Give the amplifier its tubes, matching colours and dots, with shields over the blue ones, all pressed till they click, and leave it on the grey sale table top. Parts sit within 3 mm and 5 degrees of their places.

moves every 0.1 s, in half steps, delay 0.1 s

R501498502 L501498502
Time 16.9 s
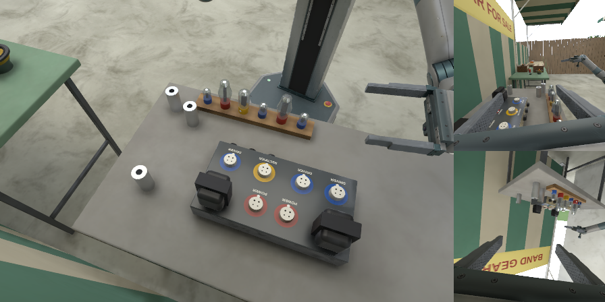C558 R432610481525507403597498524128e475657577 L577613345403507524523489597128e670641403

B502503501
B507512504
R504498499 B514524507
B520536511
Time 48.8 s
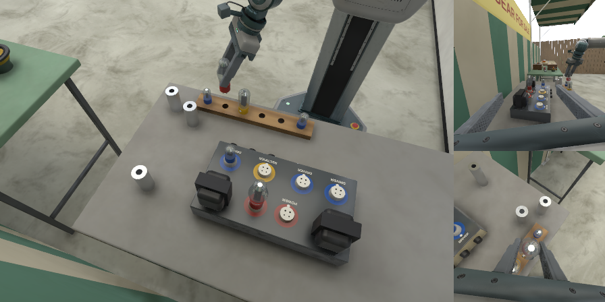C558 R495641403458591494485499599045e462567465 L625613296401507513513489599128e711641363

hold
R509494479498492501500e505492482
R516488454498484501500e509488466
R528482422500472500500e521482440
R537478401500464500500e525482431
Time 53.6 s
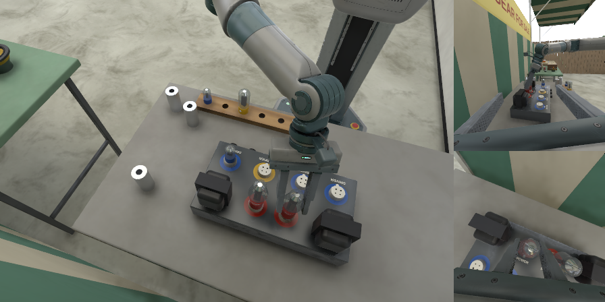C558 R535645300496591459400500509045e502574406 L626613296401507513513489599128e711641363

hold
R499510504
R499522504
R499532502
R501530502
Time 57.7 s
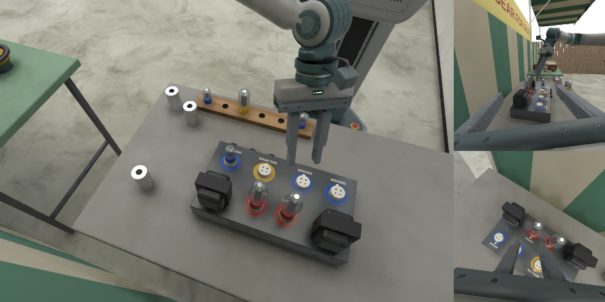C558 R540623321505591458401500488043e488561419 L625613296401507514513489599128e711641363

R529556621502464499500
R527556621502466499500
R528556619502466499500e458532557
R526556619502466499500e460530559
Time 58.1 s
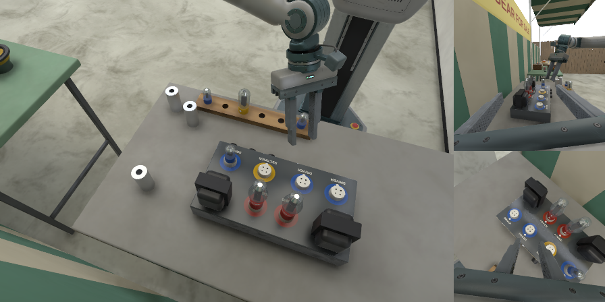C558 R545632342513591460405499467043e478567430 L626613296401507513513489599128e711641363

R528554619502464499500
R527554621502464499500
R528552619502466499500
R526552619502466499500
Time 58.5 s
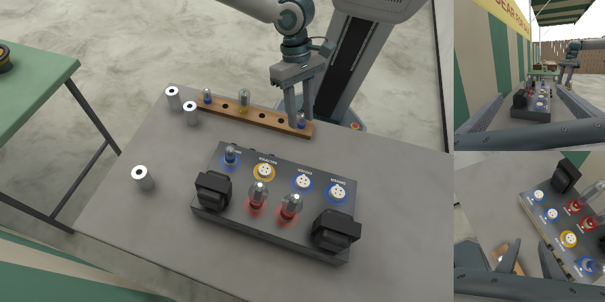C558 R550642363521591464415499448043e471572441 L626613296401507514513489599128e711641363

R525546605502470499500
R519538586502474499500e485518535
R514524558502484499500e491510521
R506512531502492499500
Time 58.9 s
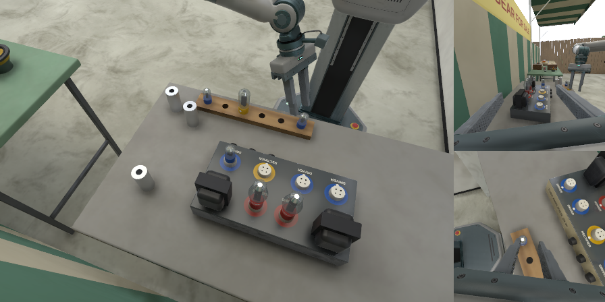C558 R554651381527591469426500433043e467578450 L625613296401507513513489599128e711641363

hold
hold
hold
hold
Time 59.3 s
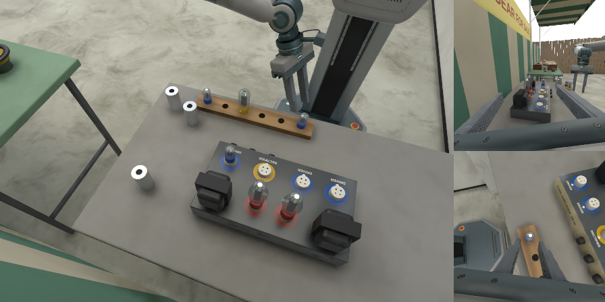C558 R555653385529591471428500430043e466578451 L625613296401507513513489599128e711641363

hold
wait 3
R505516496
R512534491
R519552485498500499500
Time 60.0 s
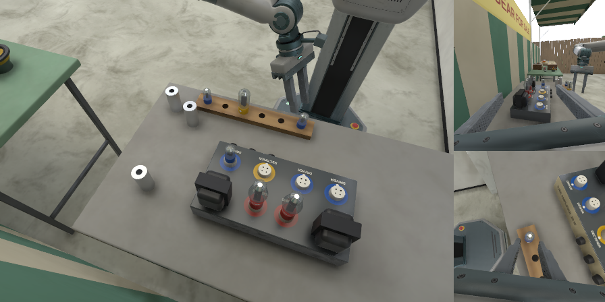C558 R556654384529591471428500430043e466579451 L625613296401507513513489599128e711641363

R520560482
R517556485
R513544488
R510532491
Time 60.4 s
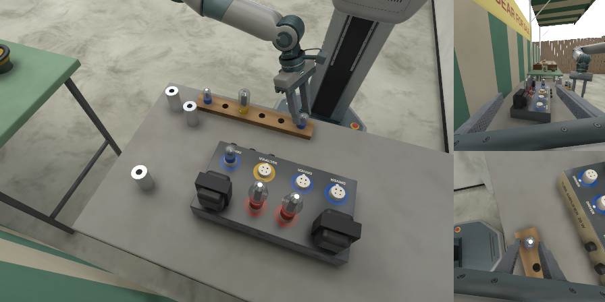C558 R559664381529591471428500430043e469586446 L625613296401507513513489599128e711641363

R509526494
R505516496
hold
hold
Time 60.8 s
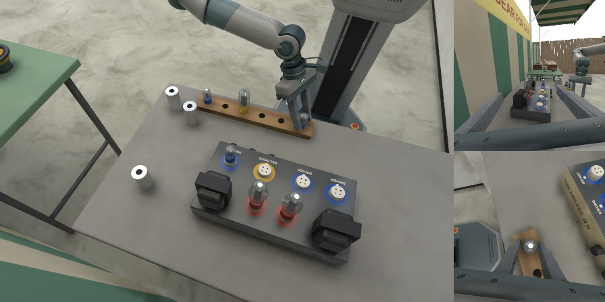C558 R560669380529591470428500430043e470590444 L626613296401507513513489599128e711641363

hold
R501498502500500500460
R501498502500500500460
R501498502500500500472
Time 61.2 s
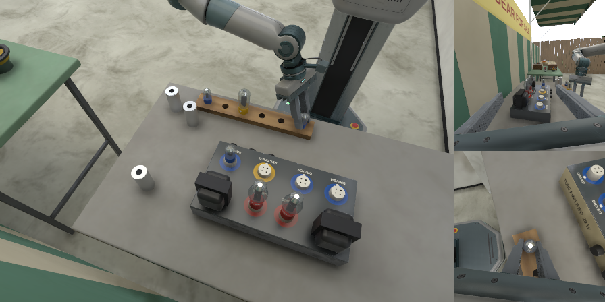C558 R560669380529591470428500430028e470591444 L626613296401507513513489599128e711641363

hold
R499490502
R499478502
R499462502
R501450502
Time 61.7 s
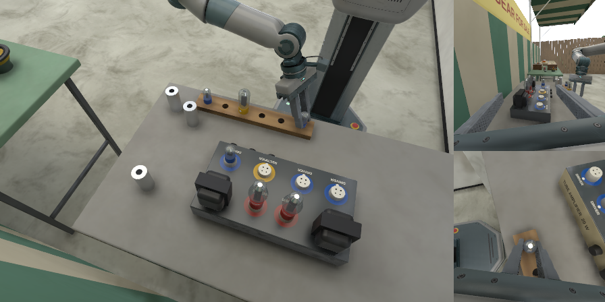C558 R560667380529591470428500430028e470590444 L625613296401507513513489599128e711641363

R501444502
R501448502
R501462502e499466496
R501478502e499482498
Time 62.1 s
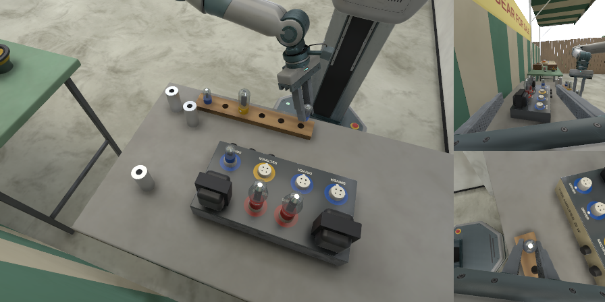C558 R560658380529591470428500430028e470584444 L626613296401507513513489599128e711641363

Re501494498
hold
hold
hold
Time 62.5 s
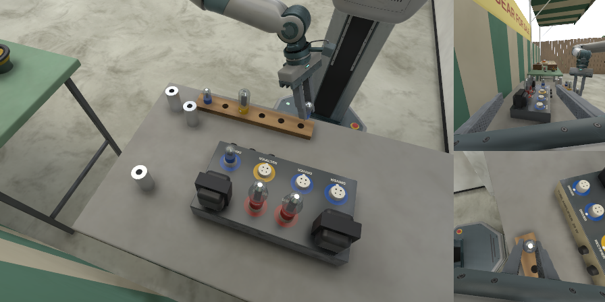C558 R560656380529591470428500430028e470582444 L625613296401507513513489599128e711641363

R502494479500512500500
R506490453500524500500
R510486431500536500500
R514484422498540501500
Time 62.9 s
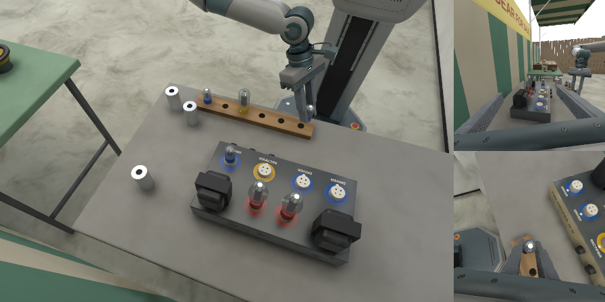C558 R561655375526591468422501437028e471582441 L625613296401507513513489599128e711641363

R513482418498542501500
R512480416498542501500
R510480416500542500500
R511480418498544501500e551490434
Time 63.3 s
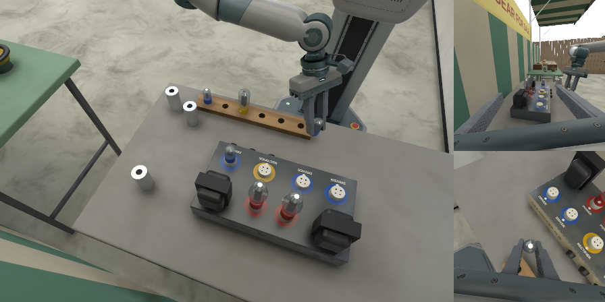C558 R563652359517591463409500459028e478582430 L626613296401507513513489599128e711641363

R511482418498544501500
R511482420498544501500
R511482420498542501500
R511480420498542501500
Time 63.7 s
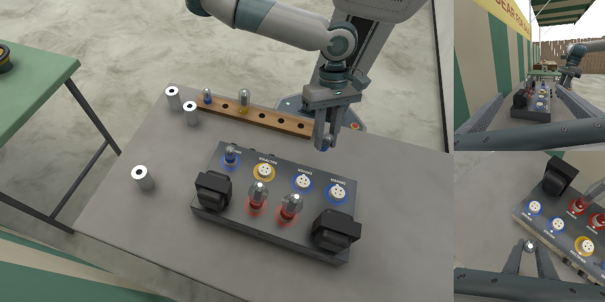C558 R565650344507591460401500485028e488580418 L626613296401507513513489599128e711641363

R511480418498542501500
R511480420498542501500
R509482421498542501500
R510482423498542501500
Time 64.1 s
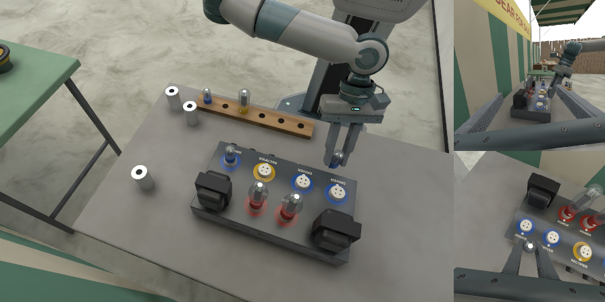C558 R568647330496591459401500511028e500579407 L626613296401507513513489599128e711641363

R509482427498540501500
R510484437498536501500
R506488461
R504492482498510501500
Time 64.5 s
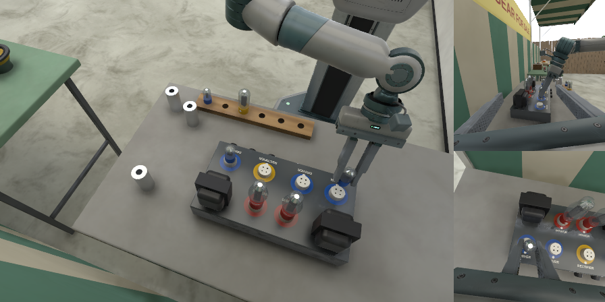C558 R569644317486591461406500534028e513578398 L626613296401507513513489599128e711641363

hold
hold
R499498504
R499502504
R499518502
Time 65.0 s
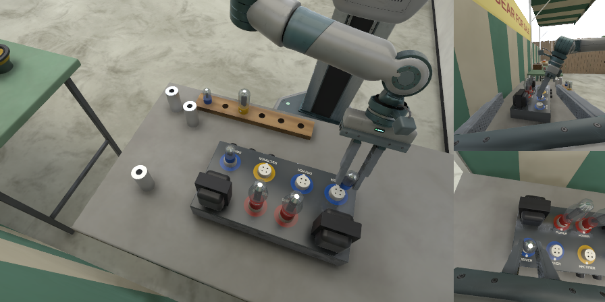C558 R570644315485591461407500536028e515577397 L625613296401507513513489599128e711641363

R499536502501500498500
R499540502
R499534502
R499524502
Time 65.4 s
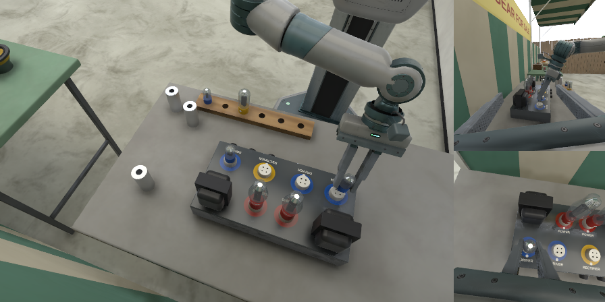C558 R570649315486591462407500536028e515580397 L626613296401507513513489599128e711641363

R499518504
R501510504
R499504502
hold
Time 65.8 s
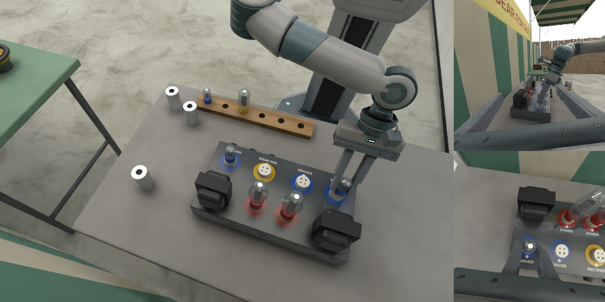C558 R570653315486591462407500536028e515583397 L626613296401507513513489599128e711641363

hold
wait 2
R499508502
R499520502
R499530504
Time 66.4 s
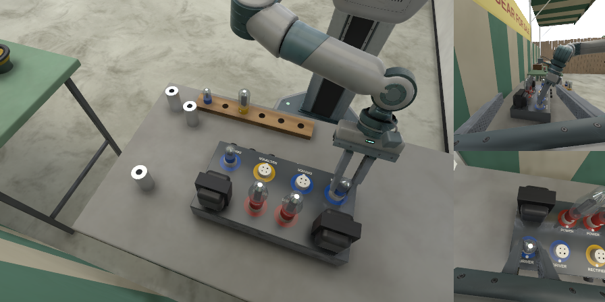C558 R569653315486591462407500536028e516583397 L626613296401507513513489599128e711641363

R499532504
R499532502
hold
R499526502502500499500
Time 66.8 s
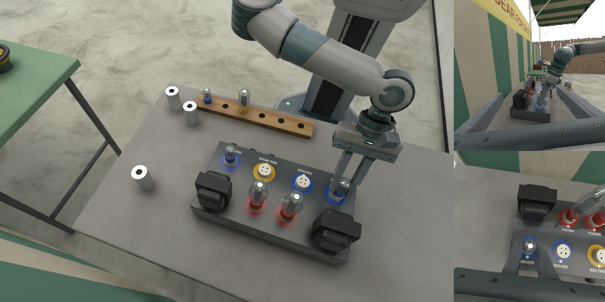C558 R570655315485591461407500536028e516584397 L626613296401507513513489599128e711641363

R499520502
R499512502
R499504502
hold
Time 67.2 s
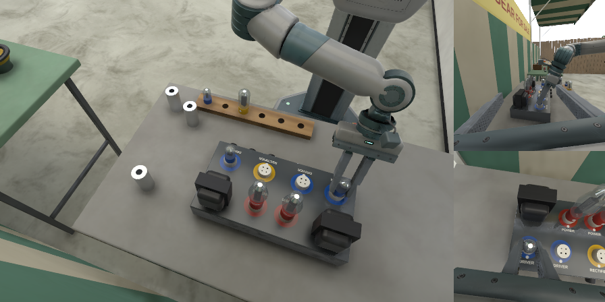C558 R570655315485591461407500536028e516584397 L626613296401507513513489599128e711641363

R499502502
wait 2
R499500502
R499496502
hold
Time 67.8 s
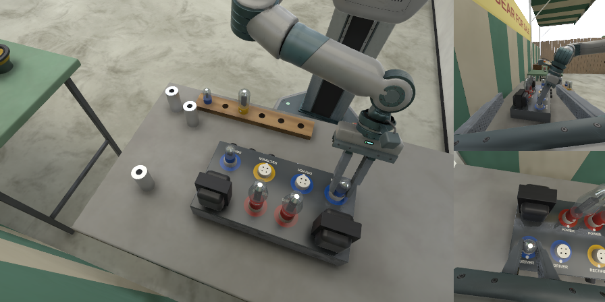C558 R570655315485591461407500536028e516584397 L626613296401507513513489599128e711641363

hold
R499498502
R499500502
R499502502
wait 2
R499502502502500499515
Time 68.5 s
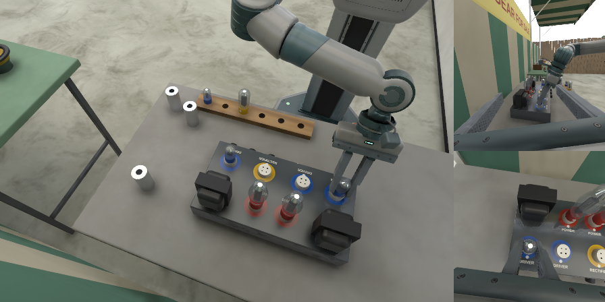C558 R570655315485591461407500536028e516584397 L626613296401507513513489599128e711641363

hold
hold
hold
R501482504
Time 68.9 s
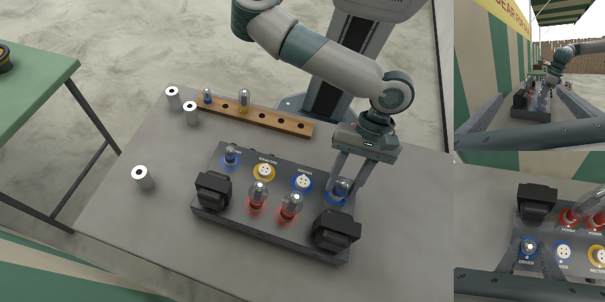C558 R569655315485591462407500536043e516584397 L625613296401507513513489599128e711641363

R501460504
R497430505500502500500
R493404506500506500500
R481404520500524500500
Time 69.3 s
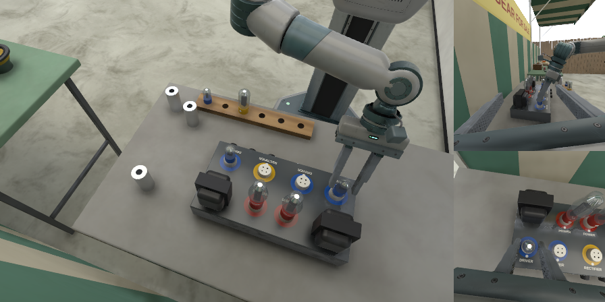C558 R569648315485591462407500537043e515580397 L626613296401507513513489599128e711641363

R459424540500552500500
R438456562502576499500
R427480574501592498500
R422492579501598498500
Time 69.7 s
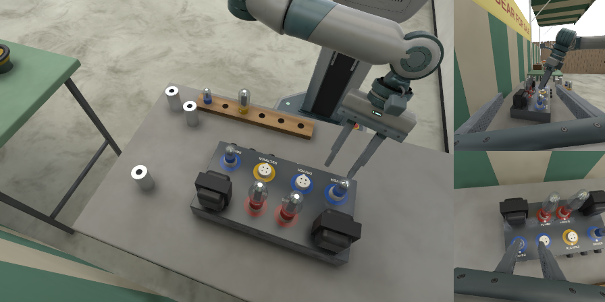C558 R562635323474591469424500565043e514572398 L626613296401507513513489599128e711641363

R423496581501602498500e488484508
R427498582503602497500e490450509
R428496584501602498500e485432514
R429496583501602498500e481434520
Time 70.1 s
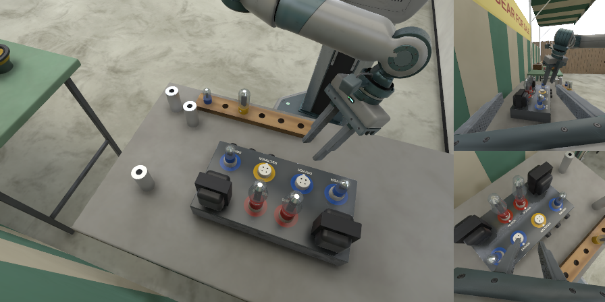C558 R549635336463592490475501597043e511568400 L625613296401507513513489599128e711641363

R429498583501602498500e471458524
R431500583501602498500e464474528
R433502582499600496500e456476535
R437502581499600496500e446484544
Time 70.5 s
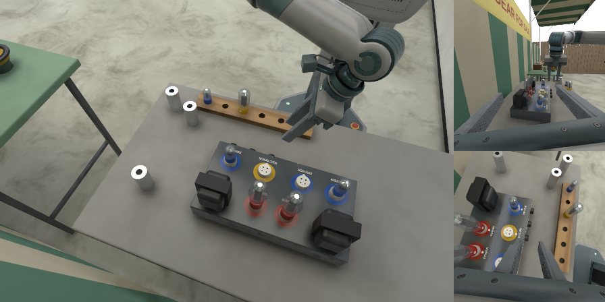C558 R536635351466593514537500593043e505559404 L626613296401507513513489599128e711641363

R439504579498600499500e439496550
R439508579499602498500
R440510576499602498500
R439510575498600499500
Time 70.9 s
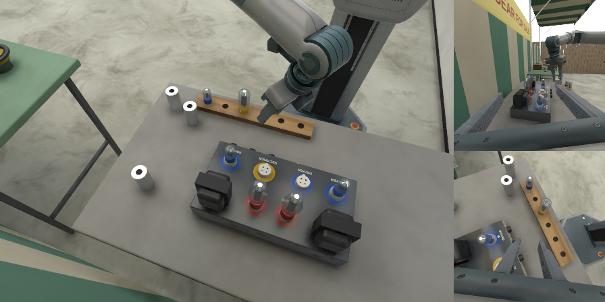C558 R525636364481594529584500554043e494557414 L626613296401507513513489599128e711641363

R439512575498600501500
R439514573498600501500
R440518570498600501500e428510600
R440520568498600501500e431514606
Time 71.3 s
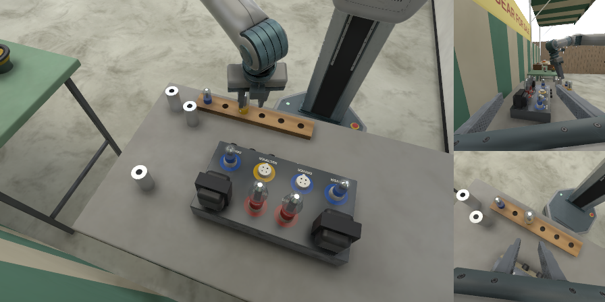C558 R515639377502594534600500494043e480560429 L626613296401507513513489599128e711641363

R440520568498600501500e433524613
R439522566498602501500
R437524565498602501500
R436524563499600502500
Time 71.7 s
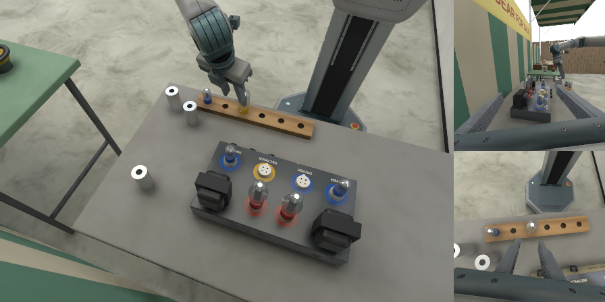C558 R504643389520595525578500437043e467563449 L625613296401507513513489599128e711641363

R436526563499600502500
R436526561499600504500
R434526562499600502500
R432526562499598502500
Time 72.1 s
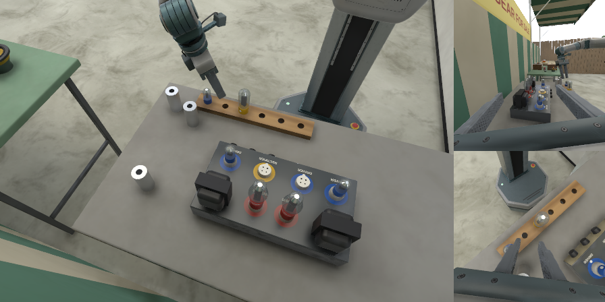C558 R492648399529595508526500403043e460567474 L625613296401507513513489599128e711641363

R433524560501594502500
R443520551501582502500e500510599
R459516538501562502500
R473510524501540502500
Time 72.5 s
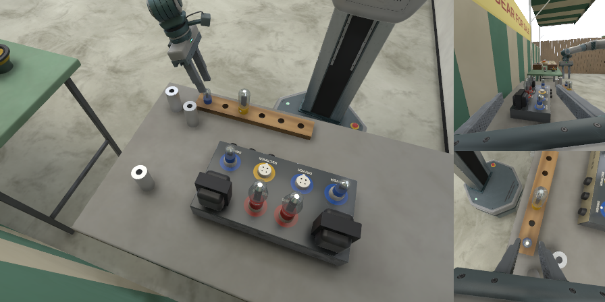C558 R481652409528596491471500404043e458570497 L625613296401507513513489599128e711641363

hold
hold
R501498502
hold
hold
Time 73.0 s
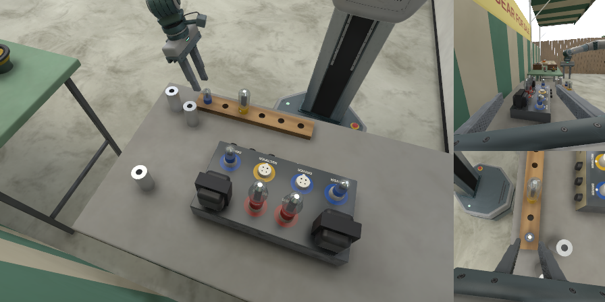C558 R478653411526596488459500409043e458571502 L625613296401507513513489599128e711641363

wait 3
R502498501
hold
hold
R506512498
R512530497
R517550495
R519560493
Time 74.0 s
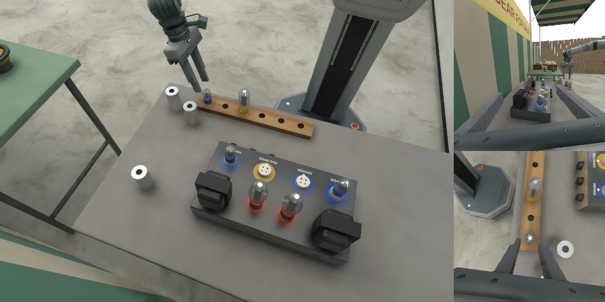C558 R479655411526596489460500409043e458571502 L625613296401507513513489599128e711641363

R517554493
R514544496
R510532497
R510526497
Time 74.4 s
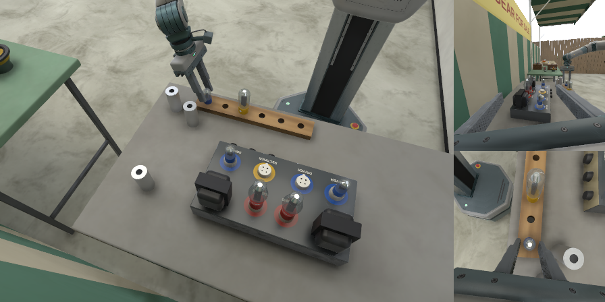C558 R482665410526596489460500408043e458574498 L625613296401507513513489599128e711641363

hold
R504506501
hold
hold
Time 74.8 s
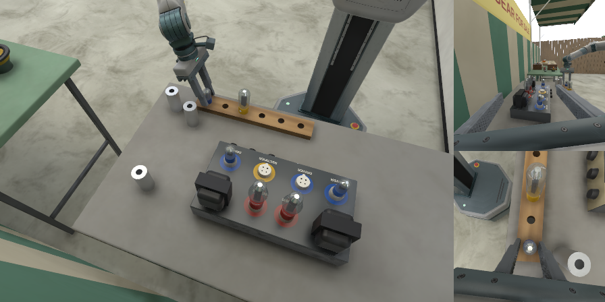C558 R483669409526596489460500409043e458575497 L625613296401507513513489599128e711641363

R501498502500502500460
R500498500500502500460
R500498500500500500460
hold
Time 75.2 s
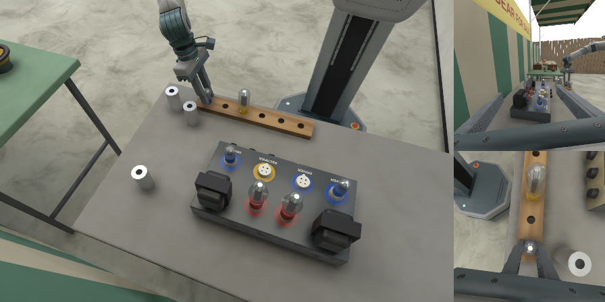C558 R483669409526596488459500409028e458575497 L625613296401507513513489599128e711641363

R502496501
R502484501
R501470502
R501454502
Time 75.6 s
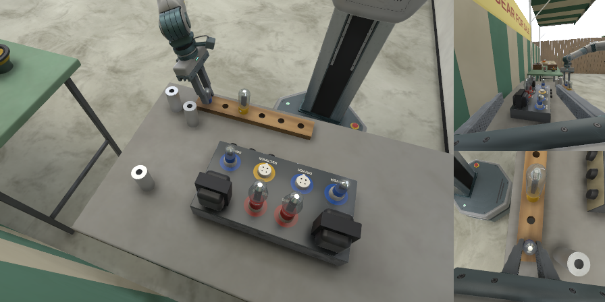C558 R483668409526596489459500409028e458575497 L625613296401507513513489599128e711641363

R501446502e502478506
R502446501
R501454502
R501470502
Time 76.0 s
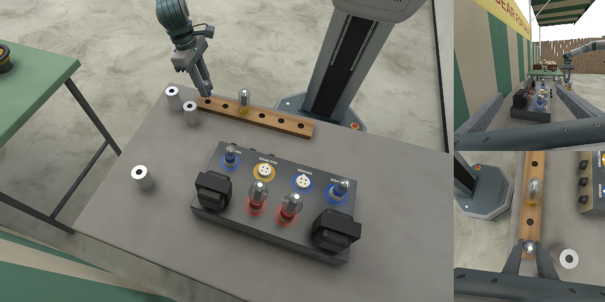C558 R483659409526596488459500409028e458572499 L625613296401507513513489599128e711641363

hold
hold
hold
R512496491500482500500
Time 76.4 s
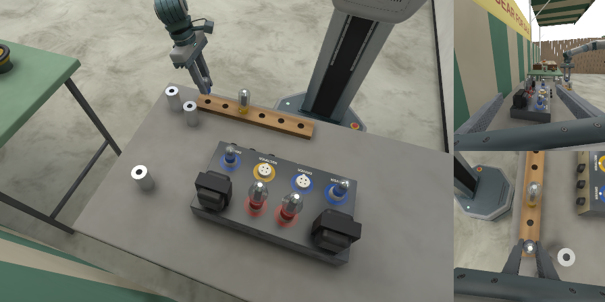C558 R483657409526596489459500409028e458571499 L625613296401507513513489599128e711641363

R525494479500462500500
R539492462500436500500
R549490451500418500500
R553488444500406500500e510486371
